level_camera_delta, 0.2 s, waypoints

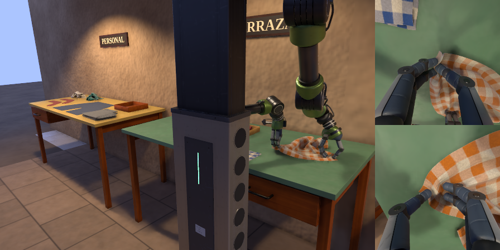R 691 538 1297, 0 100 0, -74 0 67, 22, tips 0 -20 145, 12 19 147, -12 19 146. L 456 503 1393, 0 100 0, 61 0 79, 0, tips 0 4 146, 12 -7 147, -12 -7 147. Base. Camera 1355, -1 26 96, 100 4 0

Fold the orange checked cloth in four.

R503503496500500500492t500504500i500495500m500495500 L500500500t500479488i500515493m500515493 B500500500
